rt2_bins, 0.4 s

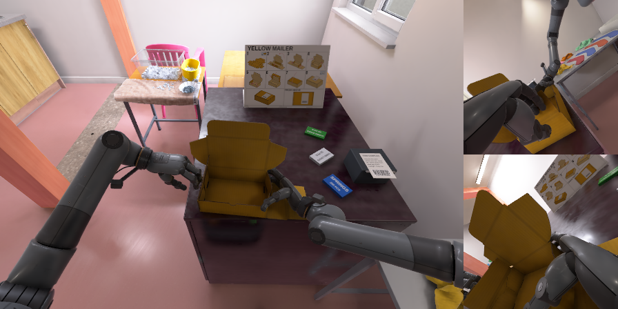R 522 -91 920, 10 99 -11, 99 -11 -10, 96, tips 18 -37 106, 32 131 106, 6 131 107, -20 130 104. L 498 130 963, -1 -42 -91, 3 91 -42, 29, tips 17 -24 124, 26 -69 124, 6 -70 125, -13 -40 67. Base. Head 0 46. Camera 128 0 1477, 70 0 -72, 0 -100 0

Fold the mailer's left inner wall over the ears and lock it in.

0 124 125 128 127 128 120 0 128 128 128 128 128 128 128 128 128 128 128 128 128 128 128 128 128 128 179 128 128 128 128 128 128 128 130 128 128 128 128 128 128 128 128 128
